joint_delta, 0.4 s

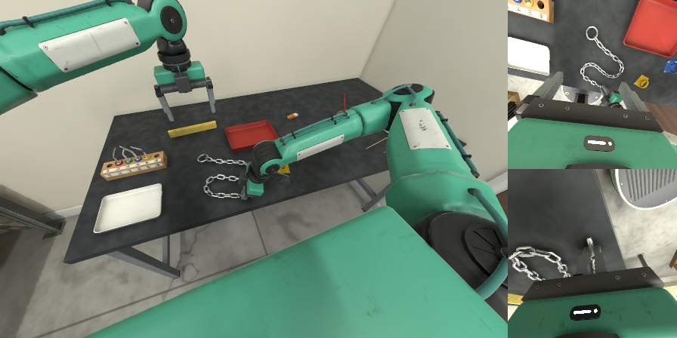R joints 89 48 -109 130 69 -56 16, 435 -115 17, 12 32 -94, -94 33 -1, 9. L joints 106 12 -89 80 105 -97 69, 605 -24 275, 0 0 -100, 0 -100 0, 110. Torso joints 566. Camera 127 -29 552, 59 -23 -77, -37 -93 0

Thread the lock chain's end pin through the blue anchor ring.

R564517510437649446290491 L500500500499500500500500
